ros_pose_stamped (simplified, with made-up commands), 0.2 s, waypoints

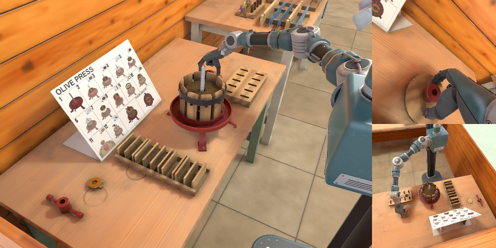R 591 -593 42, -1 0 -100, 99 -13 -1, 70, tips 15 4 125, 23 89 126, 6 89 125, -10 40 66, -21 39 60. Base. Camera 253 630 838, 26 -70 -67, -93 -36 1
pose: {position: {x: 0.5905, y: -0.5931, z: 0.0423}, orientation: {x: -0.753, y: -0.658, z: 0.002, w: 0.004}}
gripper: {position: 0.0697}
thumb: {thumb_x: 0.0151, thumb_y: 0.0042, thumb_z: 0.1246}
index: {index_x: 0.0235, index_y: 0.0887, index_z: 0.1255}
middle: {middle_x: 0.0063, middle_y: 0.0891, middle_z: 0.1251}
ring: {ring_x: -0.0099, ring_y: 0.0400, ring_z: 0.0661}
little: {little_x: -0.0214, little_y: 0.0392, little_z: 0.0597}
base: {forward: 0.0000, left: 0.0000, turn_left: 0.000}

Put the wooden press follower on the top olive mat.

pose: {position: {x: 0.5911, y: -0.5927, z: 0.0424}, orientation: {x: -0.753, y: -0.658, z: 0.001, w: 0.003}}
gripper: {position: 0.0673}
thumb: {thumb_x: 0.0151, thumb_y: 0.0062, thumb_z: 0.1246}
index: {index_x: 0.0235, index_y: 0.0867, index_z: 0.1255}
middle: {middle_x: 0.0063, middle_y: 0.0861, middle_z: 0.1251}
ring: {ring_x: -0.0100, ring_y: 0.0398, ring_z: 0.0663}
little: {little_x: -0.0212, little_y: 0.0392, little_z: 0.0598}
base: {forward: 0.0000, left: -0.0001, turn_left: 0.000}
